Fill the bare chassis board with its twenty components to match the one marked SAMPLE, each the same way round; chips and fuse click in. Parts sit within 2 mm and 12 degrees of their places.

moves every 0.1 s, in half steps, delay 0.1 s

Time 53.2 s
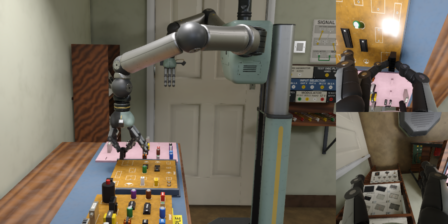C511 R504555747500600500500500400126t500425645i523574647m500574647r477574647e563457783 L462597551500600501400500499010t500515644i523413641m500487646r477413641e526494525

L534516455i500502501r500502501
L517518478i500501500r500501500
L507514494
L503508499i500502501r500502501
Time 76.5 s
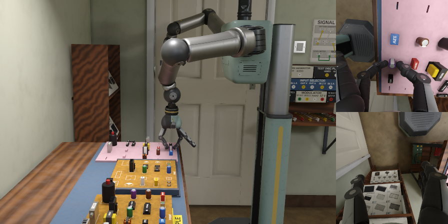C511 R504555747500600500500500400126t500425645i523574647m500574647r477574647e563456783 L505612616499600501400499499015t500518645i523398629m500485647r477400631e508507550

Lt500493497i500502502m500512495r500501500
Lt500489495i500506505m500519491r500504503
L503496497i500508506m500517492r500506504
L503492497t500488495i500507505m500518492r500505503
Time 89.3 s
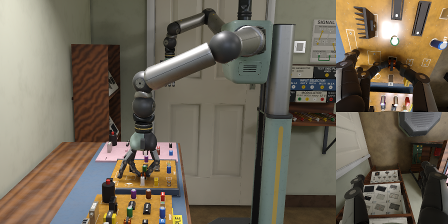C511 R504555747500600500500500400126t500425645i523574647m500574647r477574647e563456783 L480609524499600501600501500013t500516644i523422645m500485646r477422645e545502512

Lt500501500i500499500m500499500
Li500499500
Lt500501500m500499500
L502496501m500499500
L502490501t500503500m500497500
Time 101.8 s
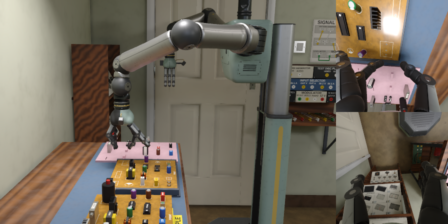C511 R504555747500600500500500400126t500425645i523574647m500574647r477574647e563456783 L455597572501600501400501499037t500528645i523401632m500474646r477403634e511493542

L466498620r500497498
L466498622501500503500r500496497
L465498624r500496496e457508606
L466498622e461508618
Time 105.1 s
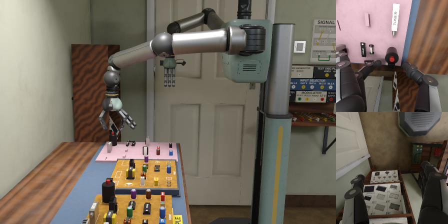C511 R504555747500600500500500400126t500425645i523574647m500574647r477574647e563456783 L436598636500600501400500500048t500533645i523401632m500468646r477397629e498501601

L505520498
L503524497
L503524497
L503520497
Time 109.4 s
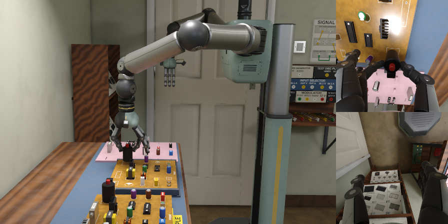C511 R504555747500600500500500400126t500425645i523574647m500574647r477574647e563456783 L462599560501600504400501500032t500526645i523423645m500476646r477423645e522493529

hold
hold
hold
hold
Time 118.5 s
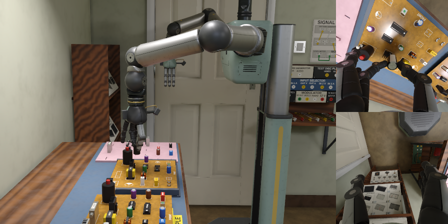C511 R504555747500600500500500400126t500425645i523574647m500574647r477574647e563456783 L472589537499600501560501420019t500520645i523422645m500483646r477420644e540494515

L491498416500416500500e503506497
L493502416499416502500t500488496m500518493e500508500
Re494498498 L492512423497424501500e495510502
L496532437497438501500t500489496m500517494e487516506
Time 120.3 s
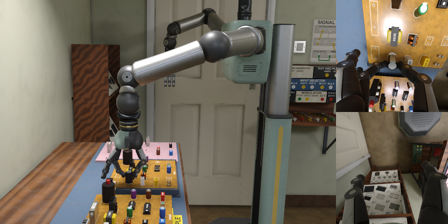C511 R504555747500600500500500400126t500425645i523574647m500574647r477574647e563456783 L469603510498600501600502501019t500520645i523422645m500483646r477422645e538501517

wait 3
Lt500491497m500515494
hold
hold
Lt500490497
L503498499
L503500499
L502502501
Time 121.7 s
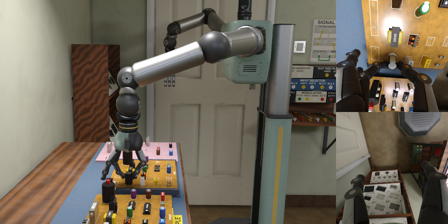C511 R504555747500600500500500400126t500425645i523574647m500574647r477574647e563456783 L469604510498600501600502501020t500520645i523422645m500483646r477422645e537502517

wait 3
Lt500495499m500508498
L502500501t500499500m500501500
Lt500501500m500499500
hold
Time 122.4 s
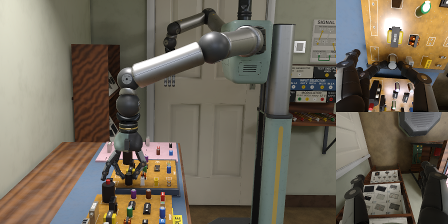C511 R504555747500600500500500400126t500425645i523574647m500574647r477574647e563456783 L469605510498600501600502501021t500521645i523422645m500482647r477422645e537502517

Lt500501500m500500499
L502496501t500501500i500498499m500499500r500498499
L504490501t500505500m500496500
L505480504500502500500m500496500
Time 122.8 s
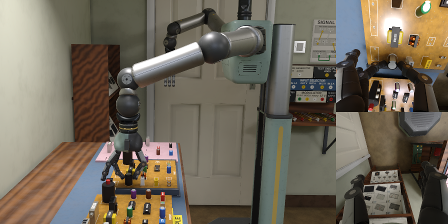C511 R504555747500600500500500400126t500425645i523574647m500574647r477574647e563456783 L469604510498600501600502501026t500523645i523421645m500480647r477421644e537502517

L507462515500512500500t500502500i500494497r500494497
L512446532500524500500i500487492r500486492
L520444561500544500500i500484490r500484491
L529454588500564500500i500484490r500486491
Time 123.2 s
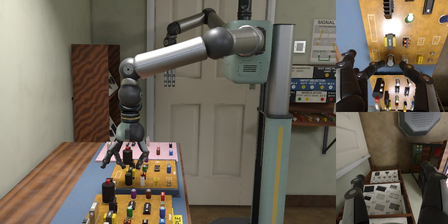C511 R504555747500600500500500400126t500425645i523574647m500574647r477574647e563456783 L471595517498600501598502481031t500526645i523410638m500477647r477408637e542498514

L535470607500578500500i500489492r500491493e512478492
L538488610501582498500i500493495r500494495
L536496611501584498500
L536500616500586500500i500498498
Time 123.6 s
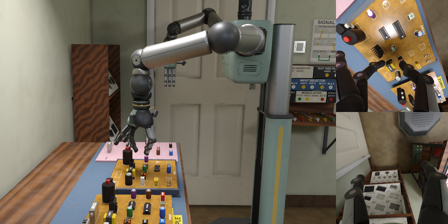C511 R504555747500600500500500400126t500425645i523574647m500574647r477574647e563456783 L479591541499600501569501427031t500526645i523398630m500477647r477398630e543495513

L537500614500584500500
L536498611501586498500e461492524
L536498611501586498500
L534498611500584500500
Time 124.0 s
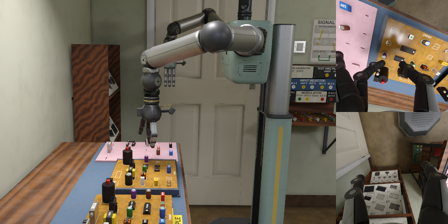C511 R504555747500600500500500400126t500425645i523574647m500574647r477574647e563456783 L487591566500600501510501400031t500526645i523398629m500477647r477398630e536494518

L533498612500584500500
L531498612500584500500
L532498614501584498500e426476567
Re494498498 L534500615501586498500e424468579
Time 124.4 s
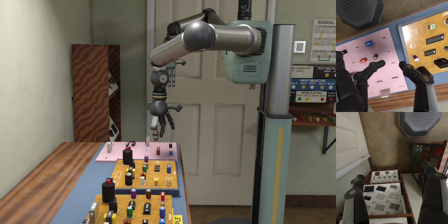C511 R504555747500600500501500400126t500425645i523574647m500574647r477574647e563456783 L494591591500600500448500415031t500525645i523398629m500477647r477398630e522492529

L532502614502586501500e430480585
L535508613502584501500
L531520612502582501500
L530542605500578500500
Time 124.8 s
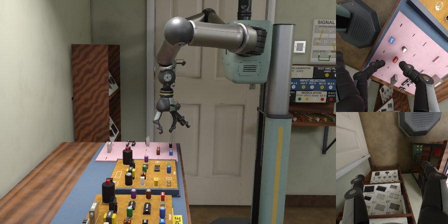C511 R504555747500600500500500400126t500425645i523574647m500574647r477574647e563456783 L501594617500600500406500465031t500525645i523398629m500477647r477398630e507491550

L525558582500560500500
L519566558502542501500
L509564529502522501500
L504558506502508501500
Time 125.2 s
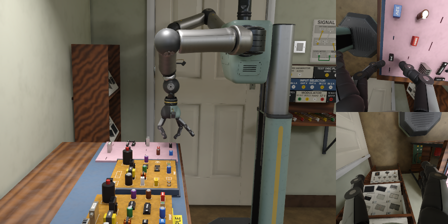C511 R504556748500600500500500400126t500425645i523574647m500574647r477574647e563456783 L505608630500600500400500499031t500525645i523398629m500477647r477398630e501501566

L503538499
L501520496
L503508499
hold
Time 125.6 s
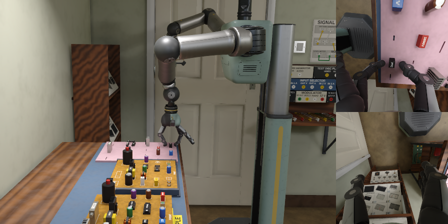C511 R504555747500600500501500400126t500425645i523574647m500574647r477574647e563456783 L505614630500600501400500499031t500525645i523398629m500477647r477398630e501505566

hold
L501498498
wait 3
L501498496
hold
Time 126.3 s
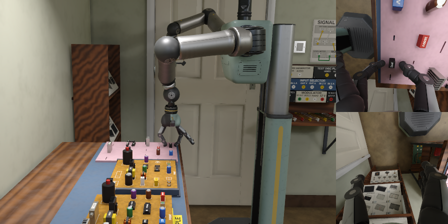C511 R504556747500600500500500400126t500425645i523574647m500574647r477574647e563456783 L505614630500600501400500499031t500525645i523398629m500477647r477398630e501505566

hold
hold
L501500498
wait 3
Lt500496500m500504500
Lt500492500m500507500
Lt500489500m500510500
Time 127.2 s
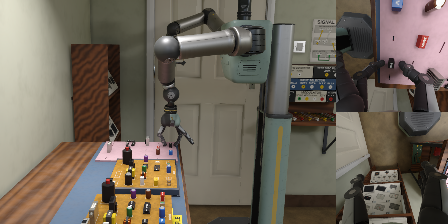C511 R504555747500600500500500400126t500425645i523574647m500574647r477574647e563456783 L505614630500600501400500499027t500524645i523398629m500478647r477398630e501505566

Lt500497499m500503499
Lt500493498i500503503m500509497r500501501
Lt500497500i500499500m500502500r500500499
Lt500499500m500501500
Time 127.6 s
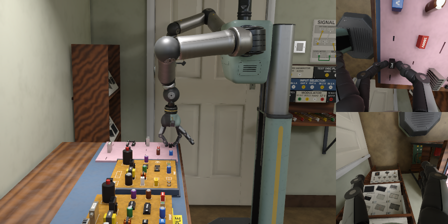C511 R504555747500600500500500400126t500425645i523574647m500574647r477574647e563456783 L505614630500600501400500499012t500516644i523399630m500487645r477398630e501505566

Lt500496499i500502501m500506498r500501501
Lt500492496i500505504m500513494r500503502
Lt500491496i500507506m500514494r500505504
L503496499t500490496i500506504m500514494r500507505
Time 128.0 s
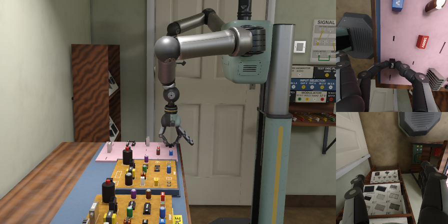C511 R504555747500600500500500400126t500425645i523574647m500574647r477574647e563456783 L505614630500600501400500499009t500515644i523404635m500487645r477402633e501505566

L501490498t500491497i500504503r500507505
L500476487i500503502r500507504
L498458470i500505503r500507504
L495452438i500503502r500507504
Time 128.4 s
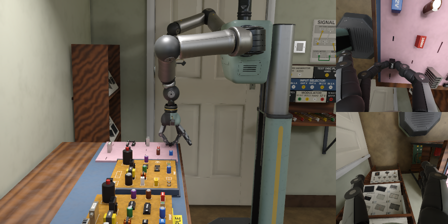C511 R504556748500600500500500400126t500425645i523574647m500574647r477574647e563456783 L505610628500600501400500499009t500514644i523409639m500487645r477411639e502501562

L490458405i500504502r500507504
L487470378i500504502r500507504
L486486365
L487496363i500504502r500504502
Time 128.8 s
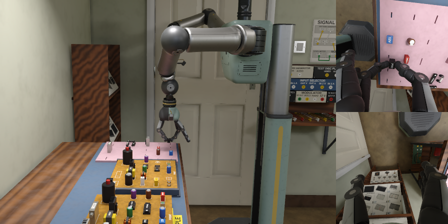C511 R504555747500600500501500400126t500425645i523574647m500574647r477574647e563456783 L502602607499600501400499499009t500514644i523415642m500487645r477419644e514495539

L486498365e584486405
L485500362i500504502e585488419
L484500364e586494429
L485500362498500499500e584506439
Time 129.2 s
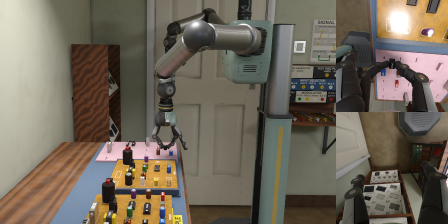C511 R504555747500600500500500400126t500425645i523574647m500574647r477574647e563456783 L498602577500600501400500499009t500514644i523419644m500487645r477422645e534493519

L486498365e581514449
L486500365i500502501e569510464
L484498364
L486502371500500500500
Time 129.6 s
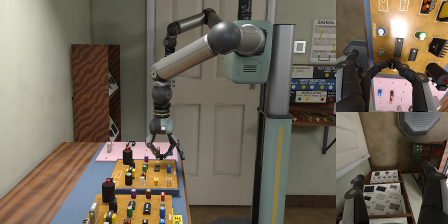C511 R504555747500600500500500400126t500425645i523574647m500574647r477574647e563456783 L494602546500600501400500499009t500514644i523421645m500487645r477422645e550495510

L490508390
L492514418498500499500
L495520451
L498518482
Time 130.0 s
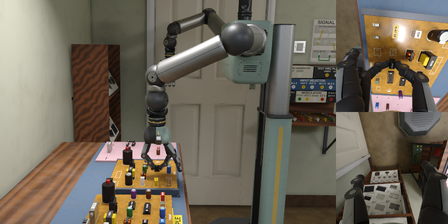C511 R504555747500600500500500400126t500425645i523574647m500574647r477574647e563456783 L491605525500600501400501499009t500514644i523421645m500487645r477422645e553496509

L501510496
L502504501
hold
hold
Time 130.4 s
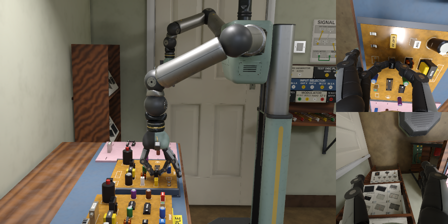C511 R504555747500600500501500400126t500425645i523574647m500574647r477574647e563456783 L491607523500600501400500499009t500514644i523421645m500487645r477422645e553497509

hold
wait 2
L503498503
hold
hold
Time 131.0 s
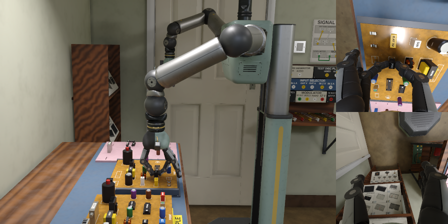C511 R504555747500600500500500400126t500425645i523574647m500574647r477574647e563456783 L491607524500600501400500499009t500514644i523421645m500487645r477422645e553497509

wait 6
L502500501
L502502501
L502504501
L502504501
hold
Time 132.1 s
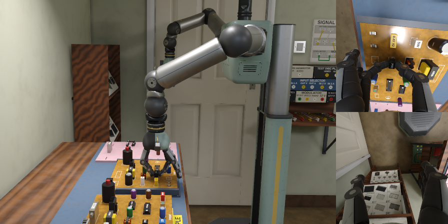C511 R504555747500600500500500400126t500425645i523574647m500574647r477574647e563456783 L491608524500600501400500499009t500514644i523421645m500487645r477422645e552497509

L502500501
L502500501
hold
hold
L502502501t500494498m500511496
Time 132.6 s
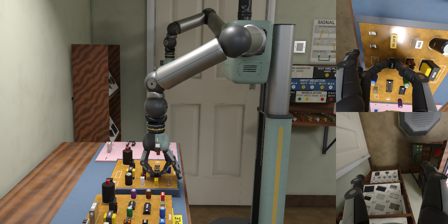C511 R504555747500600500500500400126t500425645i523574647m500574647r477574647e563456783 L491609524500600501400500499009t500514644i523421645m500487645r477422645e552497509

Lt500498499m500504499
L502502501t500501500m500499500
hold
L502498501t500501500
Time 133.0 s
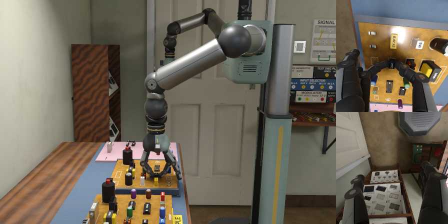C511 R504555747500600500500500400126t500425645i523574647m500574647r477574647e563456783 L491609524500600501400500499012t500515644i523421645m500486646r477422645e552497509

L502496501t500501500m500499500
L502488501t500503500m500497500
L503480503t500506500i500492496m500494500r500492496
L505464515i500486492r500486492
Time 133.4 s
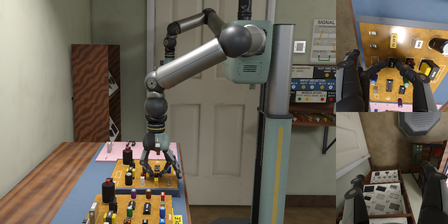C511 R504555747500600500500500400126t500425645i523574647m500574647r477574647e563456783 L491607524500600501400500499017t500518645i523420644m500483646r477420645e553497509

L507448533i500486492m500497501r500483489
L511444564i500488492r500487491e502482501
L517452594i500491493r500489492e488482504
L521468616t500501500m500499500r500493494e471488510
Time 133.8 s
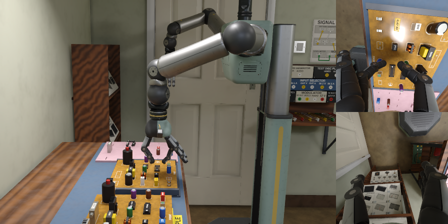C511 R504555747500600500500500400126t500425645i523574647m500574647r477574647e563456783 L494597537500600501400500499024t500522645i523403634m500480647r477402633e554494508

L522486625i500496497r500496496e449492522
L521496627i500496497e436494530
L521498627r500498498e430494534
L524500626502500501500i500497497r500498498e424500544
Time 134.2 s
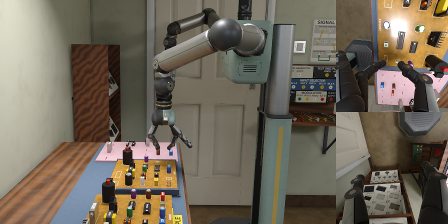C511 R504555747501600500500500400126t500425645i523574647m500574647r477574647e563456783 L498595565500600500400500499026t500522645i523400632m500479646r477402633e541492514

L524502626i500497497e415502558
L524512626e409508569
L520524618i500496496r500495495e412518576
L517542598e426530573
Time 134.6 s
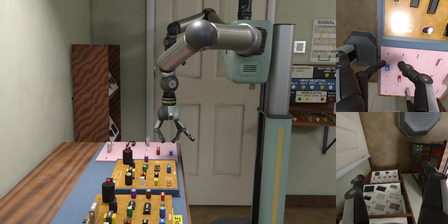C511 R504555747500600500500500400126t500425645i523574647m500574647r477574647e563456783 L503598592500600501400500499026t500522645i523400632m500479646r477403634e522494529

L515558569i500497498e447542563
L510562538501502503500e469542544
L506556513
L504538501
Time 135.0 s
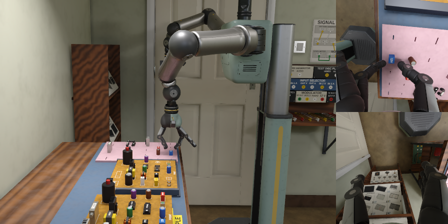C511 R504556747500600500500500400126t500425645i523574647m500574647r477574647e563456783 L505611602500600500400500500026t500522645i523398630m500479646r477402634e514502539

L503520499
L501508498
hold
hold
